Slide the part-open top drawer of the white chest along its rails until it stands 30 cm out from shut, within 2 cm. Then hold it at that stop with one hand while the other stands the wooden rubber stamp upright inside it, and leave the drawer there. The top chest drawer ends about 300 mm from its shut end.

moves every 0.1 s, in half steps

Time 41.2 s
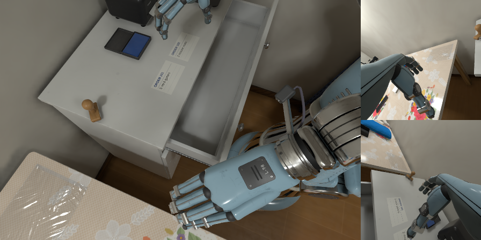C566 R502604368500600500407500462108t516523626i525655627m507655627r489656622l472656603e596577426 L512605262500600500593500538108t516477626i525345627m507345627r489344622l472344603e581624269

Rt500501500i500499500m500499500r500499500l500499501 Lt500499500i500501500m500501500r500501500l500501500
R490502492499498502500t500508502i500488500m500488500r500488500l500493503 L504506505502504501500t500492502i500512500m500512500r500512500l500507503e507506492
R473504483498494503500t500510502i500488500l500491503 L511514513503510502500t500490502l500511503e517516482
R455506470497490505500t500510500i500488500m500488500r500488500l500489501 L519524524507518504500t500490500i500512500m500512500r500512500l500514501e529526468
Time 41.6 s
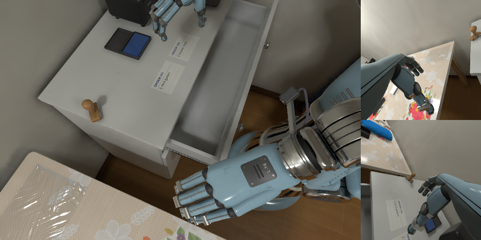C566 R498605365498600499409498459097t516531628i525644627m506644627r489645622l472647607e593576426 L513607264499600502594501533097t516469628i525356627m506356627r489355622l472354607e583626267

R439508462494488506500t500511499i500488500m500488500r500488500l500489499 L524534531509524505500t500488500i500512500m500512500r500512500l500512500e541534459
R426512452492484510500t500511500i500488500m500488500r500488500l500489499 L530542537510528506500t500489499i500512500m500512500r500512500l500511499e553538454
R417514447491482511500t500509499i500489500m500489500r500489500l500490500 L533546543512532507500i500512500m500512500r500512500l500510500e565538449
R412514444491482511500t500507499i500495500m500495500r500495500l500495500 L534550546515534506500t500494499i500505500m500505500r500505500l500505500e572536444
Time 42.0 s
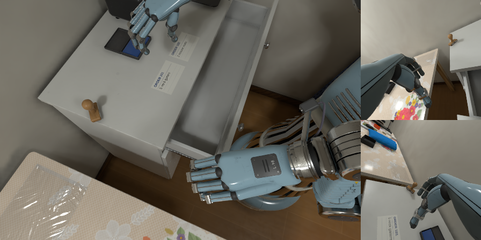C566 R481608354493600494415491448071t516542628i525630627m506630627r489630622l473633606e578572424 L520616273495599509599504512070t516457628i525371627m506370627r489370622l472370606e594634257

R410512443491482511500t500507500i500497500m500497500r500497500 L536550547515534506500t500491500i500505500m500505500r500505500l500504500e575530439
R409512445490482513500t500504500l500499500e415502467 L536550547515534506500t500497500i500502500m500501500r500504500e576522433
R410512448490482513500t500504500e420550458 L535550549517534507500t500491501i500507500m500504500e577514426
R409514445490482513500t500501500i500499500m500499500 L535550549517534507500t500495500i500502500e578508438
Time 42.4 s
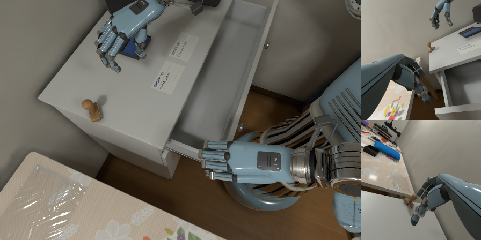C566 R462611343487598486424482438064t516547628i525628627m506628627r489629622l473632606e559572416 L527627284494598521599509487058t516450628i525376627m506374627r489374622l472372606e610639243

R408514442490482513500t500504500i500496500m500498500 L534550546515534506500t500494500i500504500
R409514441492482514500t500502500i500499500m500499500 L531546543515532506500t500487500i499508500m500505500
R409516441493482512500i500501500m500501500 L526540535512526507500t500499500i500499500m501500500
R418514445491484511500m500501500 L519530527509520505500t500503500m500499500
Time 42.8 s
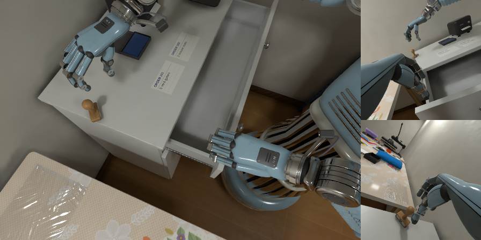C566 R441614330482596478435472429061t516550628i525627627m506628627r489629622l473632606e542589399 L533636293495595531593515467048t516442628i524379628m507377627r489374622l472372606e625640236

R430512452492486510500 L514522519508516502500t500506499
R447508464495490509500 L509512512506510501500
R461506471496492507500 L504506505
R477502483
